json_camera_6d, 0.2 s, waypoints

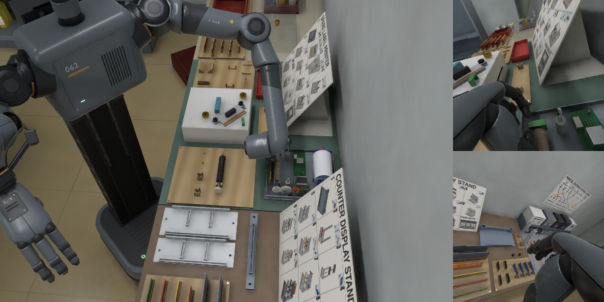R -319 166 723, 5 63 77, 65 57 -50, 96, tips 17 -13 122, 29 106 123, 6 107 125, -18 107 121. L 165 9 1387, 39 55 74, 18 74 -65, 8, tips 18 -29 107, 25 -63 109, 6 -44 75, -13 -40 67. Base. Camera 1125, -5 -63 -77
{"right": {"position": [-0.319, 0.166, 0.723], "rotation": [0.756, -0.527, 0.387, 0.653, 0.565, -0.505], "gripper": 0.096, "thumb": [0.017, -0.013, 0.122], "index": [0.029, 0.106, 0.123], "middle": [0.006, 0.107, 0.125], "ring": [-0.018, 0.107, 0.121]}, "left": {"position": [0.165, 0.009, 1.387], "rotation": [0.902, -0.388, -0.191, 0.181, 0.740, -0.647], "gripper": 0.008, "thumb": [0.018, -0.029, 0.107], "index": [0.025, -0.063, 0.109], "middle": [0.006, -0.044, 0.075], "ring": [-0.013, -0.040, 0.067]}, "base": [0.000, 0.000, 0.000]}

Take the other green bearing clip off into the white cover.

{"right": {"position": [-0.317, 0.166, 0.723], "rotation": [0.756, -0.527, 0.388, 0.653, 0.566, -0.504], "gripper": 0.096, "thumb": [0.017, -0.013, 0.122], "index": [0.029, 0.106, 0.124], "middle": [0.006, 0.107, 0.125], "ring": [-0.018, 0.107, 0.121]}, "left": {"position": [0.166, 0.009, 1.388], "rotation": [0.906, -0.381, -0.185, 0.180, 0.743, -0.644], "gripper": 0.002, "thumb": [0.018, -0.033, 0.107], "index": [0.025, -0.058, 0.109], "middle": [0.006, -0.044, 0.075], "ring": [-0.013, -0.040, 0.067]}, "base": [0.000, 0.000, 0.000]}
